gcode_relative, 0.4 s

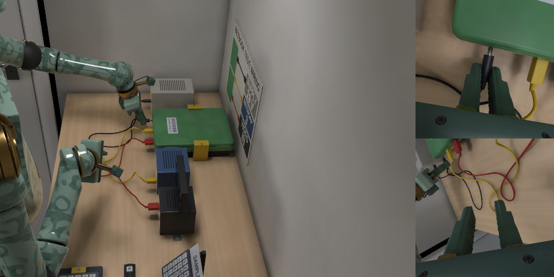R 327 24 163, 49 59 -64, -33 -55 -76, 26. L 563 289 48, 34 -13 -93, -36 -93 0, 11. Base. Camera 51 -929 1064, 42 65 -64, 87 -49 8

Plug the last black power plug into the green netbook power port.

T2 G91 G1 X12.0 Y-6.5 Z3.9 A0.0 B0.0 C0.0 S0.5
M100 (base) -0.1 0.1 0.0
